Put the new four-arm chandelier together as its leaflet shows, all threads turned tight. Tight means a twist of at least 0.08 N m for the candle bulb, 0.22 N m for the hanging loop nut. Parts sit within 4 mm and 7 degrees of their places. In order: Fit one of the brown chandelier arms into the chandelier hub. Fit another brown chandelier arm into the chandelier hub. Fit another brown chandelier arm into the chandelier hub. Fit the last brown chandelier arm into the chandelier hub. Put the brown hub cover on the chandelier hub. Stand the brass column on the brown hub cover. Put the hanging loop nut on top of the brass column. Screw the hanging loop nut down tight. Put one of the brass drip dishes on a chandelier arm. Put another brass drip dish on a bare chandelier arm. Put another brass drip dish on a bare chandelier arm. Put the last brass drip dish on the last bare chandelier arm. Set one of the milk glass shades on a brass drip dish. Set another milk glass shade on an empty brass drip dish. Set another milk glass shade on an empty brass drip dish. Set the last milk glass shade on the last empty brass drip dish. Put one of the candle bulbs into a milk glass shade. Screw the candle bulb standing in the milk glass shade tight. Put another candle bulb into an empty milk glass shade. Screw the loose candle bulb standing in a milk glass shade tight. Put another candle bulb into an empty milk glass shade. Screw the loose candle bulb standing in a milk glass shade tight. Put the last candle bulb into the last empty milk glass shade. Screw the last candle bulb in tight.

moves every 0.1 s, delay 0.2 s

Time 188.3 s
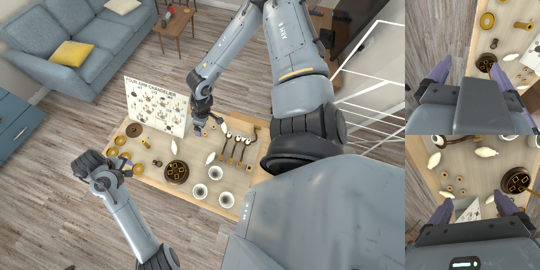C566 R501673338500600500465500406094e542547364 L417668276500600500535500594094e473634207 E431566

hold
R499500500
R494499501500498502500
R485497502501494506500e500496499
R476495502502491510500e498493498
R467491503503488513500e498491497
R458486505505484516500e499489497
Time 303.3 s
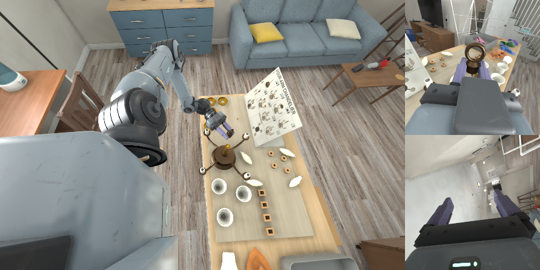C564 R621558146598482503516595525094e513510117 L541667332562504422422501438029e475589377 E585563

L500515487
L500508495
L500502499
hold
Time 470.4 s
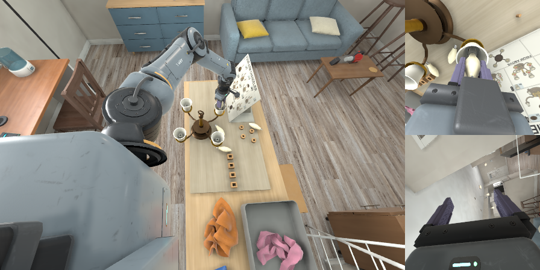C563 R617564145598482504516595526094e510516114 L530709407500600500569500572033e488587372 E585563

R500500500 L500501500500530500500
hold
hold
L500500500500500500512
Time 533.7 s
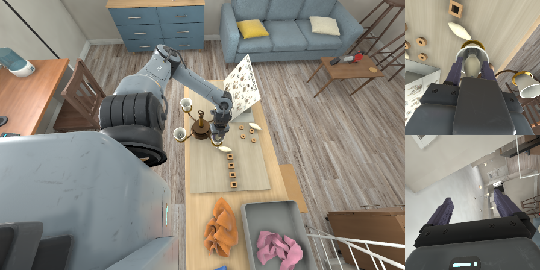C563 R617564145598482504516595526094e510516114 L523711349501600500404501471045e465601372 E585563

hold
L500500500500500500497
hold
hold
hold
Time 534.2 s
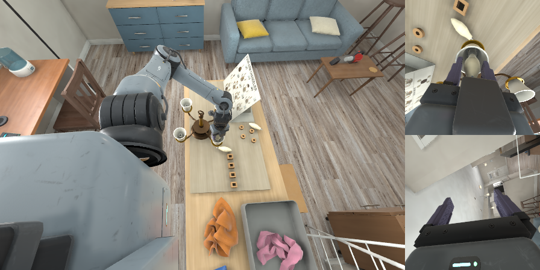C563 R617564145598482504516595526094e510516114 L523711349500600500407501463045e465601372 E585563

L500500500500500500497
hold
L500500500500500500497
hold
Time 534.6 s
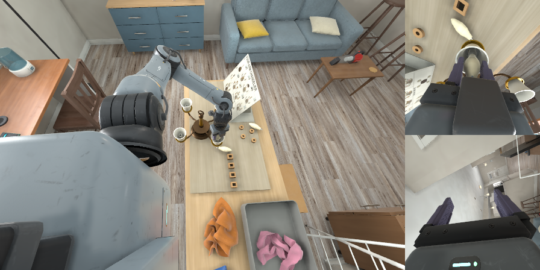C563 R617564145598482504516595526094e510516114 L523711349500600500407501463040e465601372 E585563

L500500500500500500497
hold
L500500500500500500497
hold
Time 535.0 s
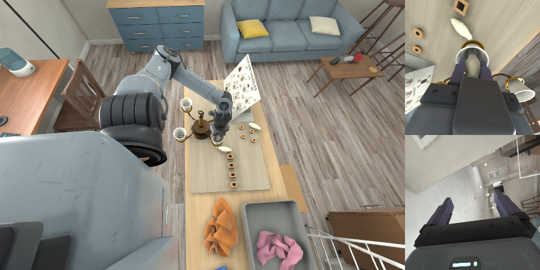C563 R617564145598482504516595526094e510516114 L523711349500600500407501463034e465601372 E585563

L500500500500507500497
L500500500500527500500
L500500501500545500497
L500500501500552500500
L500500501500554500500
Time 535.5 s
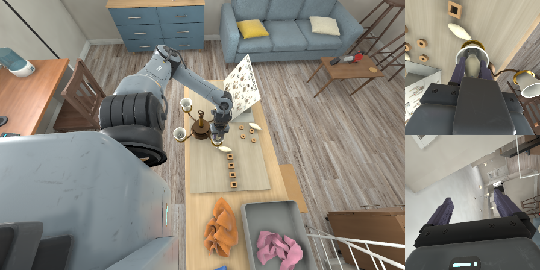C563 R617564145598482504516595526094e510516114 L523711349500600500400500490033e465601372 E585563

L500500501500553500500
L500500500500553500500
L500500501500553500500
L501500501500554499500
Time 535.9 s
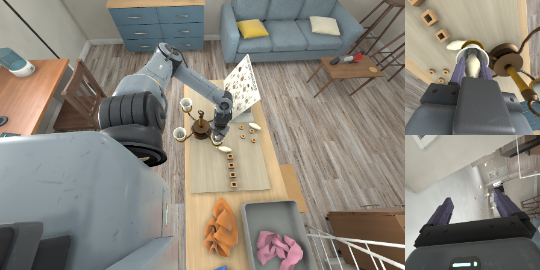C563 R617564145598482504516595526094e510516114 L523711349500600499424500565034e466599372 E585563

L500500501500554499500
L499500501501554500500
L499501502501554500500
L498501503500554500500
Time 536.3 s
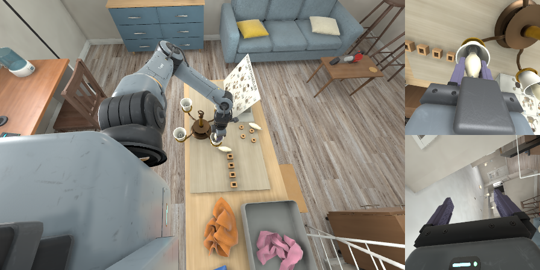C563 R618564145598482504516595526094e510516114 L524711349501600499495501600034e467598373 E585563

L498500504501554500500
L499500504501547500500
L500500502501527500500
L500500502501509500500
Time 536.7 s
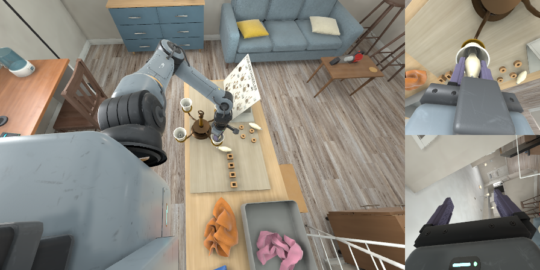C563 R617564145598482504516595526094e510516114 L524711349500600499568500573034e468597373 E585563

L500500501
hold
L500500501500500500512
hold
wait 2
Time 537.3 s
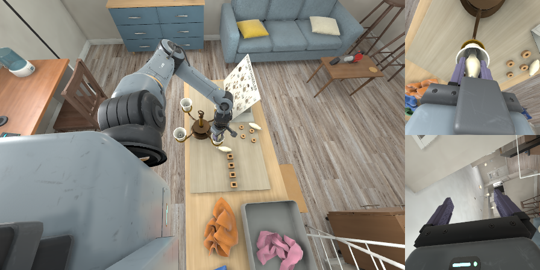C563 R617564145598482504516595526094e510516114 L524711349500600500578500562033e469597373 E585563

hold
hold
hold
hold
L501486499
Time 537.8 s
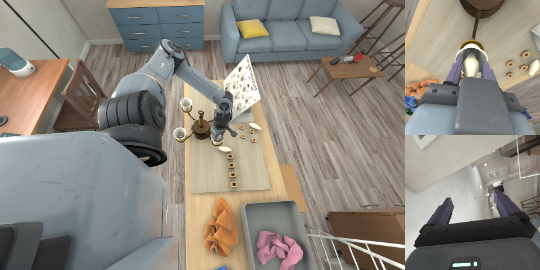C563 R617564145598482504516595526094e510516114 L524711350500600500578500562045e469597373 E585563

L504472498
L515466495501497502500
L525471490501492504500
L529492487502483508500e534532486
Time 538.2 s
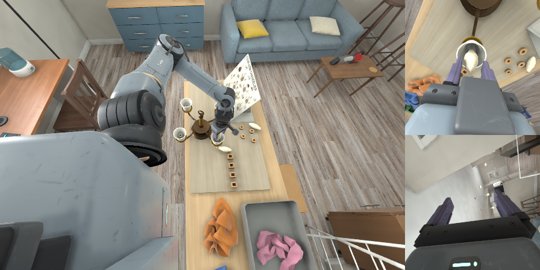C563 R617564145598482504516595526094e510516114 L525703349500600500578500563045e468593374 E585563

L525514489505474513500e549539478
L517527490507471514500e554532474
L509532495509472514500e550522473
L502535498509474513500e544517473
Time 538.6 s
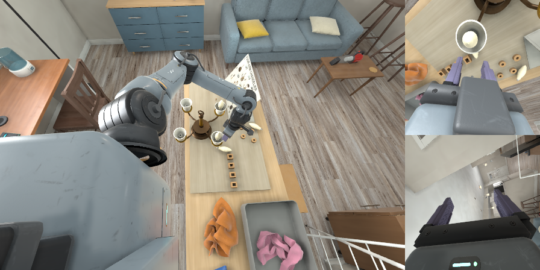C563 R618564145598482504516595526094e510516114 L536702344485599502556506583045e482604369 E585563

L501536499509479510500e537515474
L500536500507487506500e528511478
L500534500503494502500e521509482
L500528501501498500500e513506487
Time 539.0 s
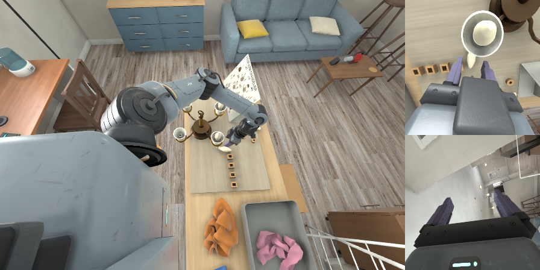C563 R618564145598482504516595526094e510517114 L537718343466594506522502597045e501613357 E585563

L500522500e508507489
L500513500e504505494
hold
hold
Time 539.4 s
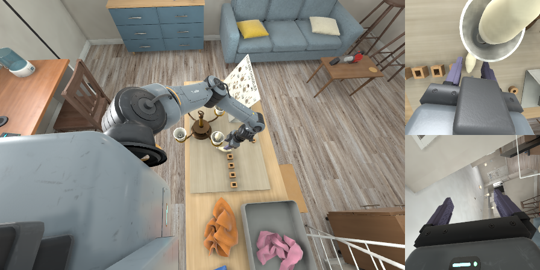C563 R617564145598482504516595526094e510517114 L537730343465593507519500598045e508616351 E585563

hold
L498514500
L495529501
L493534500
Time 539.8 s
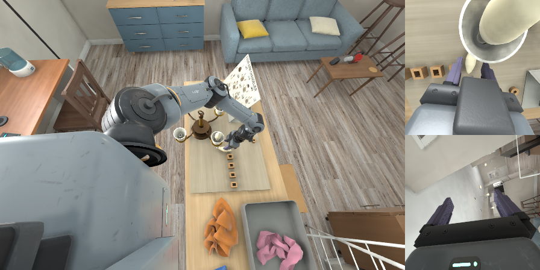C563 R617564145598482504516595526094e510517114 L537730344466594507519500598045e508616350 E585563

L495532501
L496526502
L497519501
L498510501
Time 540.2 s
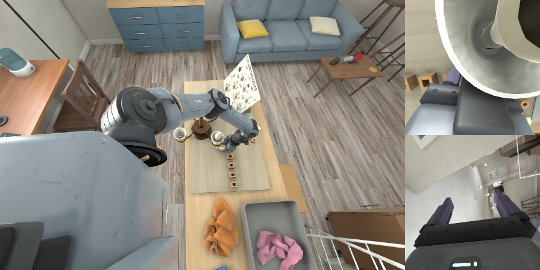C563 R617564145598482504516595526094e510517114 L535745344465593507519500598045e511624342 E585563

L500503500
hold
hold
L500500500500500500496
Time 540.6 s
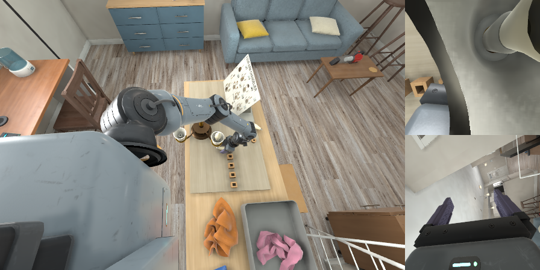C563 R617564145598482504516595526094e510517114 L534748344465594507519500598045e511627338 E585563

hold
L500500500500500500496
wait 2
L500500500500500500496
hold
